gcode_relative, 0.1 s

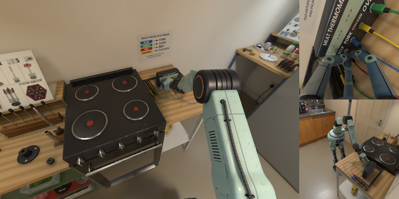R 776 27 50, 78 23 -58, -55 -17 -82, 3, tips 0 -5 144, 11 4 146, -12 4 146. Base. Camera 51 203 668, 68 -6 -73, -9 -100 0

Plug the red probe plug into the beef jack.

G91 G1 X0.8 Y0.2 Z0.2 A0.0 B0.0 C0.0 S0.0
M100 (thumb) 0.0 1.9 -0.8
M100 (index) -1.8 -0.9 -1.1
M100 (middle) 2.3 -1.4 -1.9
